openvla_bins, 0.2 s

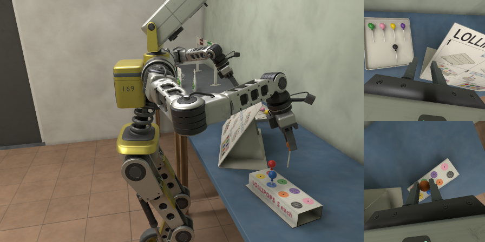R 339 71 929, 37 86 34, -4 38 -92, 25. L 279 -174 1507, 57 80 19, -12 31 -94, 34. Base. Camera 610, -2 -93 -36

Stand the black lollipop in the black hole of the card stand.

117 157 113 126 128 127 49 132 148 168 131 101 131 80 128 128 128
